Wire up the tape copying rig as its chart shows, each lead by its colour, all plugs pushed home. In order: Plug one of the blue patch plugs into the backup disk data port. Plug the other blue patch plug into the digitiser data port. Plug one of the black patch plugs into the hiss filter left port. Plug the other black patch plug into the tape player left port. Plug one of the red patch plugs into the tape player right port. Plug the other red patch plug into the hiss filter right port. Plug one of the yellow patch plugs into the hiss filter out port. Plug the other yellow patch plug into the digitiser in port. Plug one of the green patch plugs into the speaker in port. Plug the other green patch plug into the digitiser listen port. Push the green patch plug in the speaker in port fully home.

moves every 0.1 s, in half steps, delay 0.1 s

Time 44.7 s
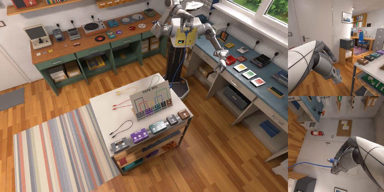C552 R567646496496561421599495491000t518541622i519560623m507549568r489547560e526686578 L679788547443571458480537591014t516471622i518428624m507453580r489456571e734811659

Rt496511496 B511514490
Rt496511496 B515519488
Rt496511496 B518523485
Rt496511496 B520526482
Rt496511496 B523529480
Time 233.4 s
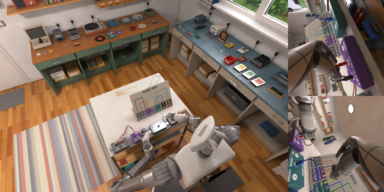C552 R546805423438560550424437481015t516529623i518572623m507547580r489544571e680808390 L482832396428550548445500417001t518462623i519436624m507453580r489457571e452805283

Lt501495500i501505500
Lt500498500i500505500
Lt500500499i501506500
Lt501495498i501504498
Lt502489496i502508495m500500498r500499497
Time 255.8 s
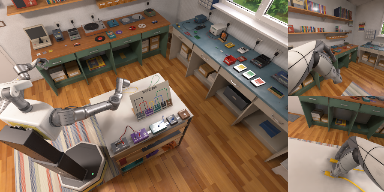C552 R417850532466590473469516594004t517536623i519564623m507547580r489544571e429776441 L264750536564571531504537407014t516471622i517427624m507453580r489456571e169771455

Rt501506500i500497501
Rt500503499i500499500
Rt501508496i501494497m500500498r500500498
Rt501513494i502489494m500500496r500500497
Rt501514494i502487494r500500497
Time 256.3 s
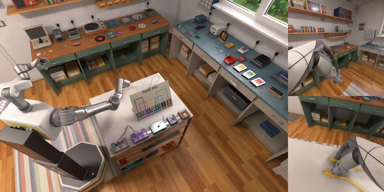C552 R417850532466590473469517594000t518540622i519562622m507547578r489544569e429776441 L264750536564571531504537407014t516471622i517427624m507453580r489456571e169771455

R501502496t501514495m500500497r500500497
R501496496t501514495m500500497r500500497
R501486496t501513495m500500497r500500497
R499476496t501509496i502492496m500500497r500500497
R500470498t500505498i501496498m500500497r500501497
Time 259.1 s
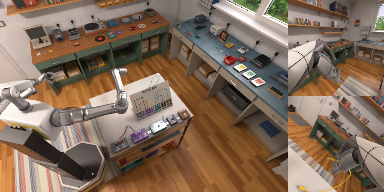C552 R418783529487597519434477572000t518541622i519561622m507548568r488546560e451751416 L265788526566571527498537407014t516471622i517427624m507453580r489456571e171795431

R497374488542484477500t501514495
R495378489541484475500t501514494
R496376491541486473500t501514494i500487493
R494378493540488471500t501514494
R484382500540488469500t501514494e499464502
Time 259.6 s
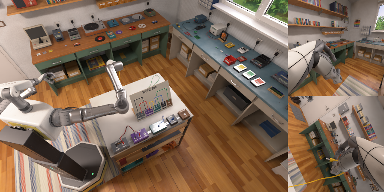C552 R418747528504583556418471549000t518541623i521561623m507548568r488546560e454739407 L265788525565571526497537407014t516471622i517427624m507453580r489456571e171795431

R472386511539490467500t501514494e496470517
R452396524537492466500t501514494e489478540
R435408537535494467500t501514494
R420424551532496471500t501514494
R410440560527498477500t501514494
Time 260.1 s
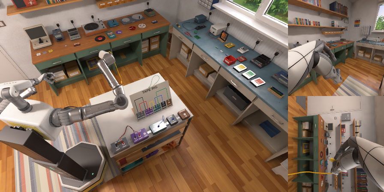C552 R410721533519560578408482536000t518541622i520561623m507548568r488546560e453733414 L265788525565571526497537407014t516471622i517427624m507453580r489456571e171795431

R403460566520500481500
R397474567515500484500
R394486570513500486500
R398492569512500489500
R417496556508500492500
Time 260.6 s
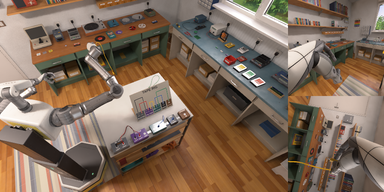C552 R383709554527541587406493532000t518541622i520561623m507548568r488546560e436734446 L265788526565571526498537407014t516471622i517427624m507453580r489456571e171795431

R440498540507500494500
R469500518
R490502502
Rt501509496i500491495
Rt501505498i500494497
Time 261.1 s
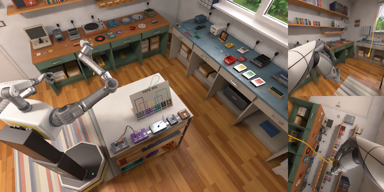C552 R372708561529537589405495532000t518541622i520561623m507548568r488546560e430734453 L265788526566571526498537407014t516471622i517427624m507453580r489456571e171795431

hold
hold
R501502498 L500502500
R503502497 L502504500
hold
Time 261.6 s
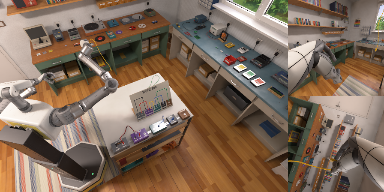C552 R372708561528537589405495532000t518540622i519561623m507548568r488546560e430735453 L265788526565571526498537407014t516471622i517427624m507453580r489456571e171795431

hold
hold
hold
B498499500
B494495500
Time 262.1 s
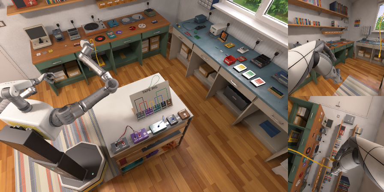C552 R372708561528537589405495532000t518540622i519561623m507548568r488546560e430735453 L265788526566571526497537407014t516471622i517427624m507453580r489456571e171795431

B487489500
B479483500
B472478500
B466473500
B460468500
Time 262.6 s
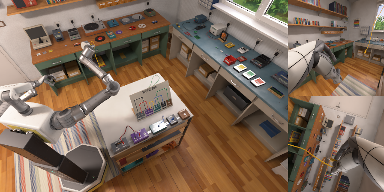C552 R377708552529537589405495532000t518540622i519561623m507548568r488546560e435735443 L269788517566571526497537407014t516471622i517427624m507453580r489456571e176795422

B455464499
B450461499
B446458499
B445456500
B444455500
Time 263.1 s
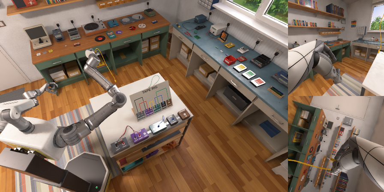C552 R393708523528536589406495533000t518540622i519561623m507548568r488546560e447734417 L285787488565571527497537407014t516471622i517427624m507453580r489456571e190795395

B443454500
B443454500
B444456500
B446458499
B450461499
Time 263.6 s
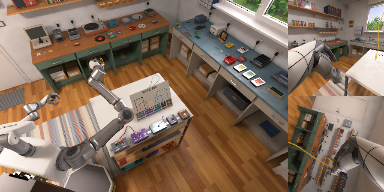C552 R408707489529536589405495532000t518540622i519561623m507548568r488546560e464735384 L301787455566571527497538407014t516471622i517427624m507453580r489456571e207795363

B455464500
B461468500
B466473500
B472478500
B478483500
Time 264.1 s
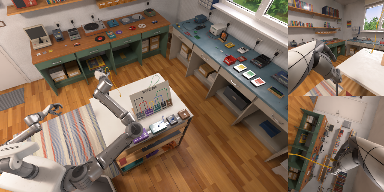C552 R422708465529536589406495532000t518540622i519561623m507548568r488546560e477734359 L315788430565571526497537407014t516471622i517427624m507453580r489456571e220794337

B486489500
B493495500
hold
hold
hold
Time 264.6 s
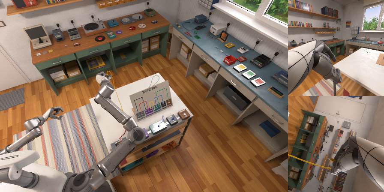C552 R425708458529537589406495532000t518540622i519561623m507548568r488546560e480734352 L318788423565571526497537407014t516471622i517427624m507453580r489456571e223794329

hold
hold
hold
hold
hold
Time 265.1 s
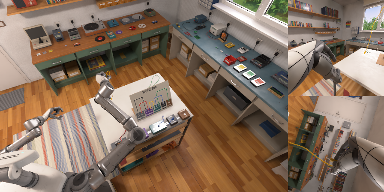C552 R426708457529536589406495533000t518540622i519561623m507548568r488546560e481734351 L318788422565571526497537407014t516471622i517427624m507453580r489456571e223794329

hold
hold
hold
hold
hold
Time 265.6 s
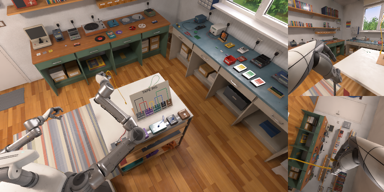C552 R425708457529536589406495533000t518540622i519561623m507548568r488546560e481734351 L318788423565571526497537407014t516471622i517427624m507453580r489456571e223794329

hold
hold
hold
hold
hold
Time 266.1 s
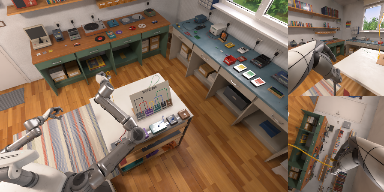C552 R425708457529536589406495533000t518540622i519561623m507548568r488546560e481734351 L318788423566571526497537407014t516471622i517427624m507453580r489456571e223794329

B500499501
B499496503
B498491507
B497486510
B496481513
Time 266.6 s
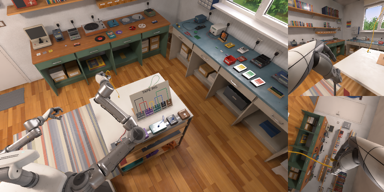C552 R425708458528537589405495532000t518540622i519561623m507548568r488546560e482734352 L318788422565571527498537407014t516471622i517427624m507453580r489456571e224794327

B495477517
B494472521
B493468524
B492463526
B492460529
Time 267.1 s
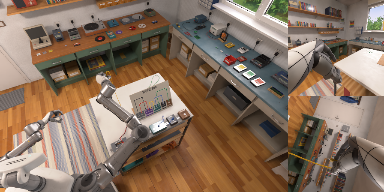C552 R425708457522537590403495525000t518540622i519561623m507548568r488546560e488734355 L320788414563571531504537407014t516471622i517427624m507453580r489456571e233794314

B492456533
B491451536
B489447538
B488444540
B488441543
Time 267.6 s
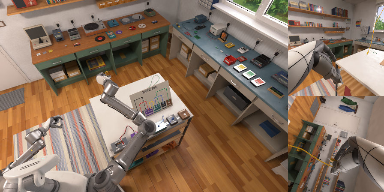C552 R424708457511537592401495514000t518540622i519561623m507548568r488546560e502734361 L326788402559571538515537408014t516471622i517427624m507453580r489456571e252795291

B488438546
B488436547
B488432549
B487430551
B486428553
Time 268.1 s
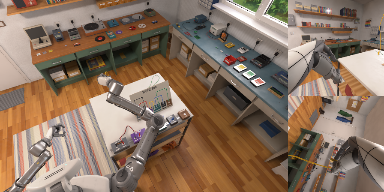C552 R424708455496537593400495497000t518540622i519561623m507548568r488546560e516734373 L336789384552571548530537412014t516471622i517427624m507453580r489456571e281795263

B486427553
B487425554
B487424555
B486423556
B486423556
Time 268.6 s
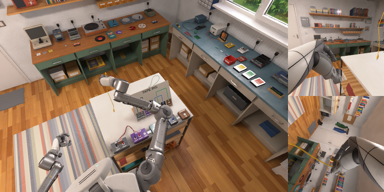C552 R424708453476537590403495476000t518540622i519561623m507548568r488546560e533734395 L353788365541571558548537421014t516471622i517427624m507453580r489456571e330795232

B486422557
B486422557
B486423557
B486424556
B486424555
